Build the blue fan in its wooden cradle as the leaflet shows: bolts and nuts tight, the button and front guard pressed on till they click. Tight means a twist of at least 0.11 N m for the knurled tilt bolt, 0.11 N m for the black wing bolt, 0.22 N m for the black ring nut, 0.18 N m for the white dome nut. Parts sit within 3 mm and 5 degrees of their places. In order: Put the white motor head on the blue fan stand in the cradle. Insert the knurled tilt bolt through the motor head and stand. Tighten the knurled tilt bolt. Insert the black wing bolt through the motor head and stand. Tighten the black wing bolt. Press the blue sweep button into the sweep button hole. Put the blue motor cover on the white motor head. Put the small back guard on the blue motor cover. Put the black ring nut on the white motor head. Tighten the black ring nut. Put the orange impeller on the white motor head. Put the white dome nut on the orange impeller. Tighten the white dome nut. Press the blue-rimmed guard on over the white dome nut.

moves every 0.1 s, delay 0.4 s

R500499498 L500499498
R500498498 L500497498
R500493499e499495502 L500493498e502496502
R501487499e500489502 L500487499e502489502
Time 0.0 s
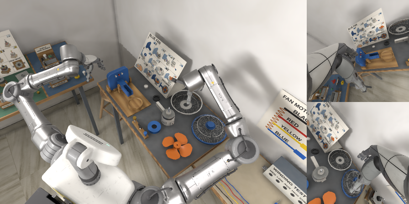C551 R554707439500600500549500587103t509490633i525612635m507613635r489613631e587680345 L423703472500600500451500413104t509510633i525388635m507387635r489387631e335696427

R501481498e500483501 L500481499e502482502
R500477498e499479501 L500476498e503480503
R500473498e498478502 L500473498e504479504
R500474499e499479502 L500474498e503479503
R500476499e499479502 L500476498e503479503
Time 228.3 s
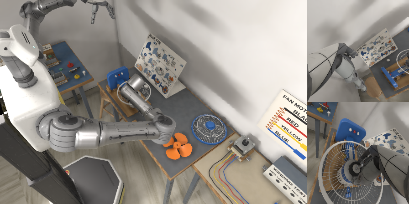C551 R473753481502600499467502595037t513515634i516588635m507548567r489547560e514687377 L430658538500600500418500443104t509510633i525388635m507387635r489387631e331650537

R497498498500453501500
R497499497499448501500m500499503r500499502
R498498498499444501500t500501500m500498513r500496511
R497499499499442500500t501505500m500499512
R497499498499449500500t501508500e463497550
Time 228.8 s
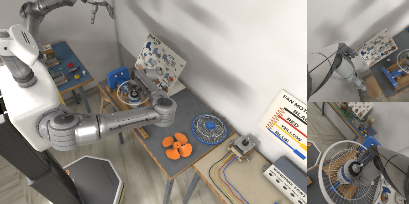C551 R474753481502600501410501543037t513515634i516587635m507549568r489547560e511679389 L430658538500600500418500443104t509510633i525388635m507387635r489387631e331651537

R497498497498468500500t499500500i500497500
Rt500503499i501492499m500500499r500501499
R500499497499499499500t500507499i501488499m500500496r500500497
R500500497500511499500t500509499i501490499r500500497
R500500498500532499500t501511499i501489499m500500496r500500497
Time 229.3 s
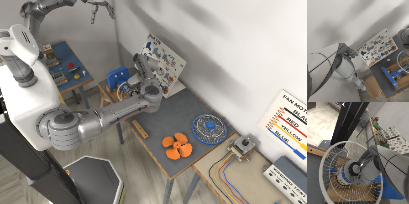C551 R473753481499600501409500460031t513519634i516586635m507547580r489543571e497680411 L429658539500600500418500443104t509510633i525388635m507387635r489387631e331650537

R501499498501550500500t501512499m500500497r500500497e532503457
R501499498501558500500t501512499m500500497r500500497
R501500497501558500500t500512498m500500497r500500497
R501499498501553501500t500511498i500489498m500500497r500501497e523491460
R500500498502548501500t500510498m500500497r500501497
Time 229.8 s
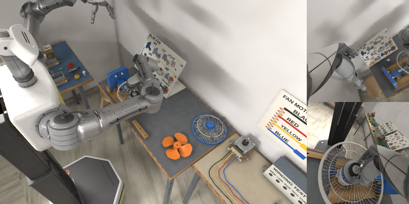C551 R473753481501600500400501496029t513519634i517581635m507547575r489543567e504680402 L429658539500600500418500443104t509510633i525388635m507387635r489387631e332651537

R500500497502546501500t500510498m500500497r500501497e511505472
R499499497502545500500t500510499m500500497r500501498
R498499497502546500500t500510499
R498500498502551500500t500510499m500501498r500502499
R499500498502557500500t500510498
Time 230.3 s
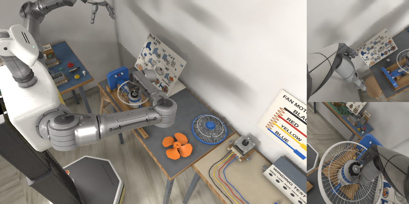C551 R474753481501600498436502577028t514520634i516582635m507548571r489544562e515677383 L429658538500600500418500443104t509510633i525388635m507387635r489387631e331650537

R499499498502560499500t500510498
R499499499501560499500t500510498
R499499499500559499500t500510499
R499499499500553498500t500507499i501492499e462529535
R499499499500532498500t500502500i500498500
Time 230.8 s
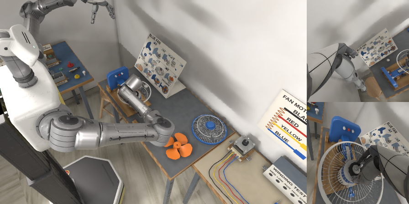C551 R474753481499600499523501597029t514520634i516582635m507549568r489547560e507703376 L430658538500600500418500443104t509510633i525388635m507387635r489387631e331650537

R499499499500505498500t500501500i500501500
R500499498500475499500t500500499
R500499498500454499500t500500499i500501500e533473474
R500499498500444500500t500499500i500501500
R499498499500442501500t499497500i500503500
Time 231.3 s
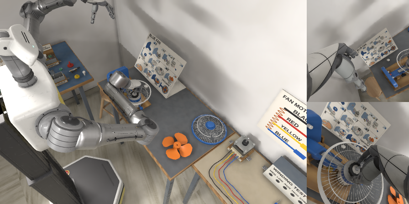C551 R473753481499600500578501563031t513519634i516583635m507549568r489547560e495715386 L429658539500600500418500443104t509510633i525388635m507387635r489387631e332650537

R498499499501442501500i500503500e530448489
R499499499501442502500i501503500
R500499498500448502500e517437515
R500499499500454502500
R500499499500458501500m500500501
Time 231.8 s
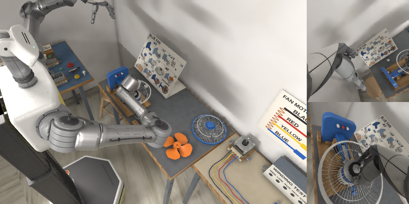C551 R473754481502600499496502600035t513516634i516587635m507549568r489547560e511696376 L430658538500600500418500443104t509510633i525388635m507387635r489387631e331651537

R500498499500457501500i500499500e490497526
R498498498499455501500e484520525
R498498498499450501500i500498500
R498498499499446501500t500499501m500499509r500497508
R497499499499443500500t500502501i500496501m500498512r500497511
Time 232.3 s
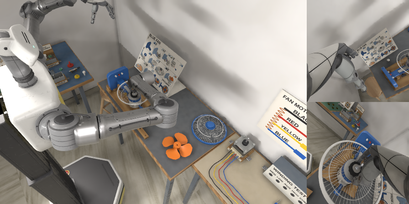C551 R474754481502600500423501564037t513516633i517589635m507549568r489547560e514675386 L429658539500600500418500443104t509510633i525388635m507387635r489387631e331650537

R497499498499443500500t501506500i500500501m500499510e460498556
R498498498499458499500t501504500i500499500
R500498497499479499500i500495499m500501501
R501499496499495499500t500505499i501489498m500500497r500500497
R501500497499503499500t500508499i501488499
